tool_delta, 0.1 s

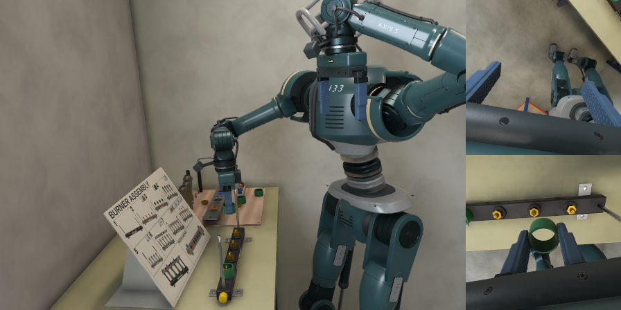R -50 460 1221, 1 100 1, -5 -1 100, 36. L 221 140 894, 0 100 -1, -39 0 92, 110. Base. Camera 615, -2 24 97, 100 8 0

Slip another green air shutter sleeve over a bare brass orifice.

R506452531501501500464 L500500500500500500500
